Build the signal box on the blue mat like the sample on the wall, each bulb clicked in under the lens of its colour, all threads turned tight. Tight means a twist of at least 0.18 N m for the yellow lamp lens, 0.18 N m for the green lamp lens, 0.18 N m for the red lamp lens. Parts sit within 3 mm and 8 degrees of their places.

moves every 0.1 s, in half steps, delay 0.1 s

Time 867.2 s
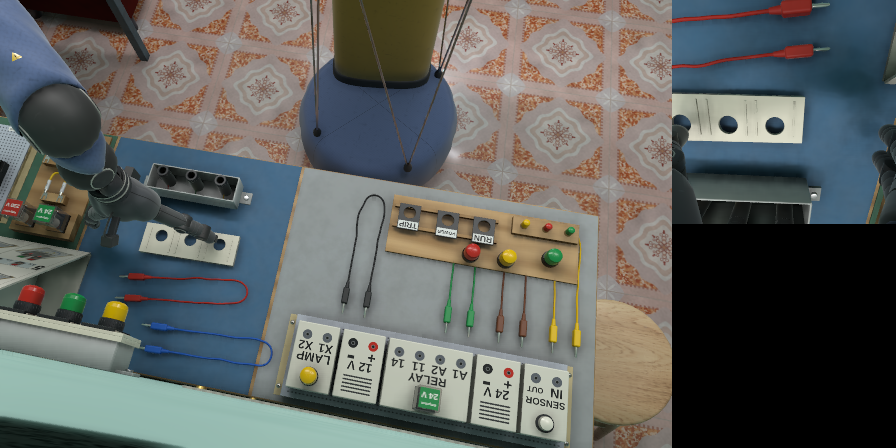C569 R415722334500600500402500520152t500390665i515608667m485608667e353609419

R559510479e530500453
R533524489e514516473
R512528497e503518488
R502520502e498514498
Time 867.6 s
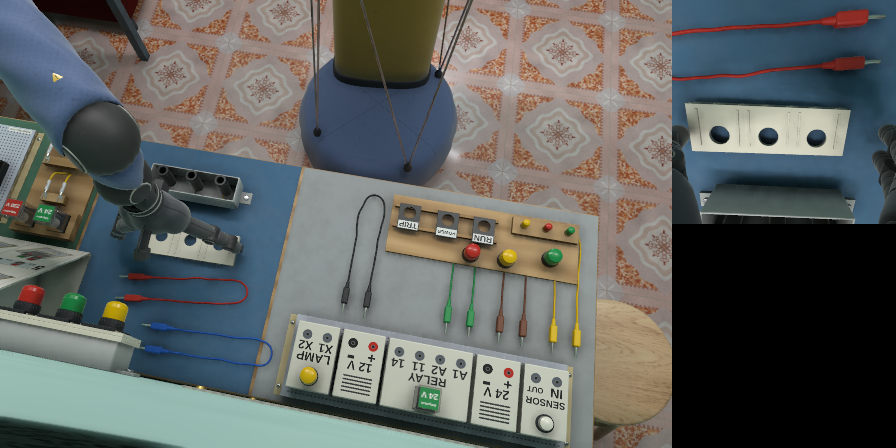C569 R425726330500600501402500519152t500390665i515608667m485608667e360608410

R502504504498498500500
hold
R500500502500500502500t500503502
R500498502
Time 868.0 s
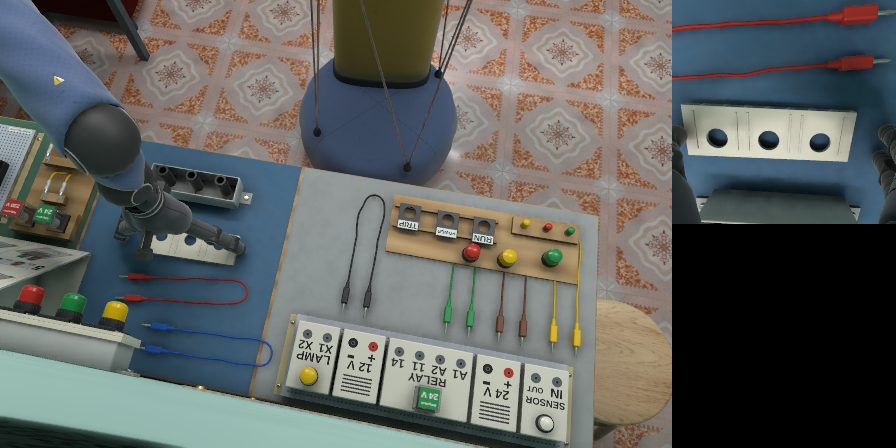C569 R425727330501600500402501518152t500389664i515608667m485608667e360609410

R500488502
R500476502t500503502
R504470502
R508474499t500499500
